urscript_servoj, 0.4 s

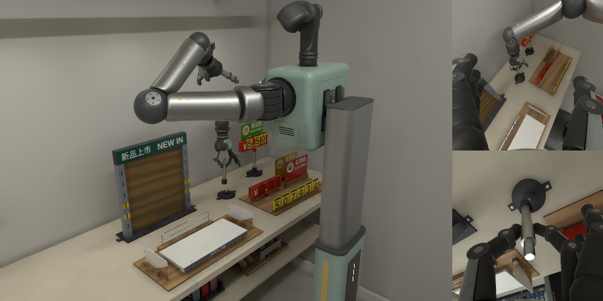R joints 85 18 -116 60 -64 10 -106, 625 -188 180, -3 -1 -100, -50 -87 2, 11, tips 0 -15 144, 23 77 145, 0 13 146, -23 77 145. L joints 89 64 -40 140 -63 17 -153, 417 73 681, 37 -77 -52, -91 -40 -6, 126, tips 0 76 145, 23 -74 147, 0 -74 147, -23 -74 147. Torso joints 942. Base. Camera -582 1177 898, 62 -71 -33, -76 -65 -2
servoj([1.4788, 0.3211, -2.0258, 1.0441, -1.1242, 0.1724, -1.8431]) # right
rq_move(233) # right
set_thumb([0.000, -0.015, 0.144]) # right
set_index([0.023, 0.077, 0.145]) # right
set_middle([0.000, 0.013, 0.146]) # right
set_ring([-0.023, 0.077, 0.145]) # right
servoj([1.5459, 1.1121, -0.6900, 2.4495, -1.1078, 0.3050, -2.6716]) # left
rq_move(0) # left
set_thumb([0.000, 0.076, 0.145]) # left
set_index([0.023, -0.074, 0.147]) # left
set_middle([0.000, -0.074, 0.147]) # left
set_ring([-0.023, -0.074, 0.147]) # left
set_torso([0.942])
set_base([0.000, 0.000, 0.0000])

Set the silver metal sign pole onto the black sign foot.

servoj([1.4354, 0.2871, -2.0470, 0.9778, -1.0865, 0.1733, -1.8737]) # right
rq_move(254) # right
set_thumb([0.000, 0.009, 0.131]) # right
set_middle([0.000, -0.025, 0.122]) # right
servoj([1.5450, 1.1131, -0.6896, 2.4500, -1.1065, 0.3054, -2.6720]) # left
set_base([0.000, 0.000, 0.0002])
